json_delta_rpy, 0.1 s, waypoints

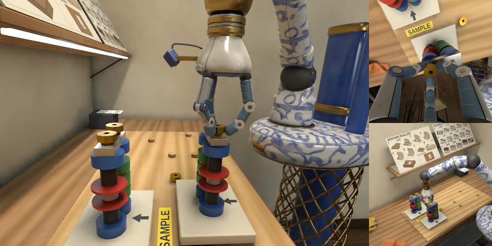R 522 270 201, 0 0 -100, -90 -45 0, 24, tips 0 -20 146, 18 10 146, -17 9 146. Base. Camera 713 600 300, -35 -91 -25, -94 35 4

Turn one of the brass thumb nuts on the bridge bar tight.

{"arm": {"position": {"x": 0.6, "y": 0.4, "z": 1.3}, "rotation": {"roll": 0.0, "pitch": 0.0, "yaw": -17.1}, "grip": 0.07, "thumb": {"thumb_x": 0.0, "thumb_y": 6.6, "thumb_z": -2.8}, "index": {"index_x": -9.2, "index_y": -5.3, "index_z": -3.8}, "middle": {"middle_x": 8.1, "middle_y": -4.5, "middle_z": -3.6}}, "base": {"forward": 0.1, "left": -0.6, "turn_left": 0.0}}
